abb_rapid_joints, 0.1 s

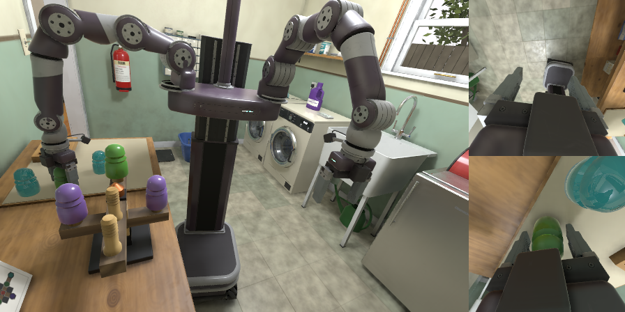R joints 68 72 8 92 2 9 -40, 208 -550 845, 0 0 -100, -51 -86 -1, 75. L joints 8 36 32 71 0 41 -8, 515 250 1039, 0 0 -100, 0 -100 0, 94. Torso joints 864. Base. Camera 915 -133 1351, -87 21 -45, 16 98 15
T_ROB_R: MoveAbsJ [68.1,71.8,7.7,91.7,2.0,8.9,-39.6], vmax, fine, tool0;
T_ROB_R: g_MoveTo 74.7;
T_ROB_L: MoveAbsJ [7.9,36.0,31.7,71.1,0.0,41.2,-7.9], vmax, fine, tool0;
T_ROB_L: g_MoveTo 94.0;
Set_torso [863.9];
Set_base [0.0,0.0,0.0];

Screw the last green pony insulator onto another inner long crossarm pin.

T_ROB_R: MoveAbsJ [67.7,71.7,7.8,92.0,-0.6,8.4,-36.8], vmax, fine, tool0;
T_ROB_R: g_MoveTo 34.7;
